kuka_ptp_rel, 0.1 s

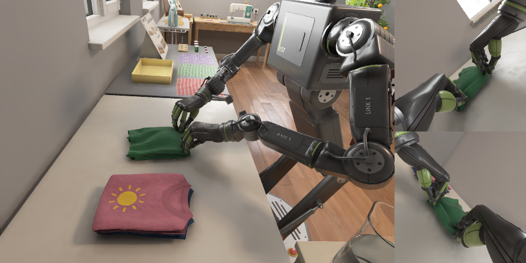R joints 24 32 -60 112 -8 -42 50, 460 -14 24, 40 24 -88, 75 46 47, 1, tips 17 37 125, 23 53 126, 3 53 126, -13 47 122, -28 49 109. L joints 21 48 -60 117 -13 -38 63, 451 104 24, 43 -21 -88, -79 39 -48, 0, tips 15 -46 124, 25 -45 124, 3 -55 129, -12 -47 121, -28 -49 109. Torso joints 468. Base. Camera 607 760 495, -23 -82 -52, -97 22 7

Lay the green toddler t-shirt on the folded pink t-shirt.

R: PTP_REL {A1 0.79, A2 0.01, A3 0.04, A4 0.69, A5 1.07, A6 -1.14, A7 -0.41}
R: GRIP(0.0)
L: PTP_REL {A1 1.21, A2 0.23, A3 -0.22, A4 0.81, A5 1.78, A6 -1.28, A7 -0.80}
